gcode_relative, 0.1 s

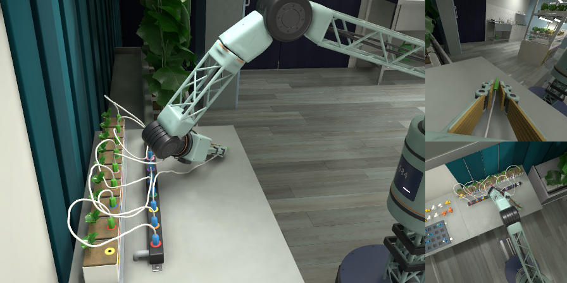R 758 -191 846, -62 -61 -50, -70 71 0, 15. Base. Camera 1007 1041 1583, -16 -86 -49, -99 16 4

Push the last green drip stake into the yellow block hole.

G91 G1 X2.5 Y3.3 Z6.0 A0.7 B-0.8 C-0.5 S0.0
